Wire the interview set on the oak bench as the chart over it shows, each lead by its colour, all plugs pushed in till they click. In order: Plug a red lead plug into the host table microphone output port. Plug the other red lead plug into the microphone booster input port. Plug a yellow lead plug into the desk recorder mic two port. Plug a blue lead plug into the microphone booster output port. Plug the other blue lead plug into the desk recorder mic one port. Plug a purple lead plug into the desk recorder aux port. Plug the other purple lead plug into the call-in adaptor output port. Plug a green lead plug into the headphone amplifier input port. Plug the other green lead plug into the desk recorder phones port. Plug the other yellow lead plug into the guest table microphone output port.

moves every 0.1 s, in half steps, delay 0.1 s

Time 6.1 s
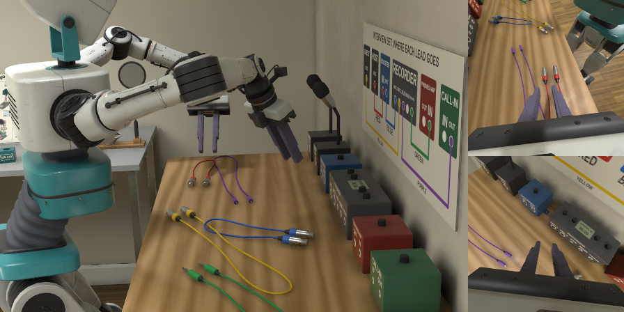C516 R536612635539588527557500418030e486545546 L478628719496581441400500508030e411547753

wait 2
L500498503
L497496510502498501500
L494492521506494502500
L489488532509492502500
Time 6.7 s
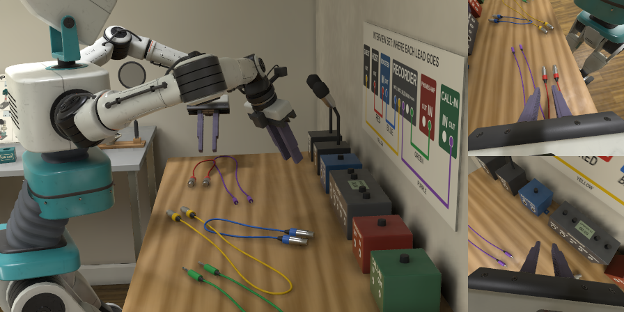C516 R536612635539588527557500418030e486545546 L478627720496581442400499506030e411547753

L485484544510490503500
L480482553512486504500
L474478561513482506500
L469474570515478507500
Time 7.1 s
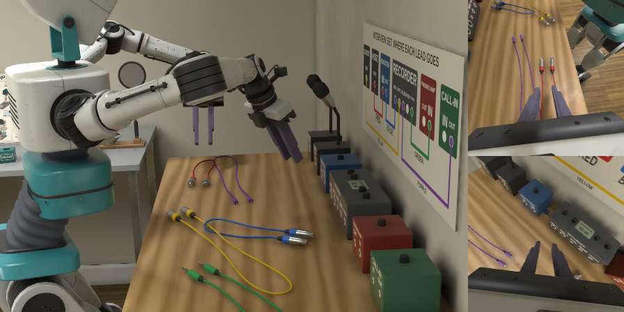C516 R536612636539588527557500418030e486545546 L474624731499586449400497497030e405542755

L462470577515476507500
L455468582516472505500
L448468584518468507500e432478512
L442468582517466508500e430484511
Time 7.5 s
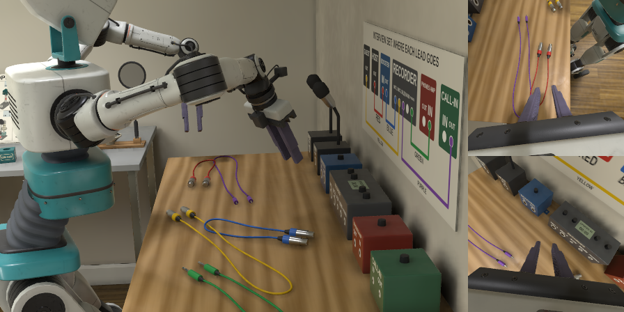C516 R536612636539588527557500418030e486545546 L465617748505591460403494476030e394536757

L436470580514466508500
L432472576512462507500
L428476571511460506500
L426484564509460505500
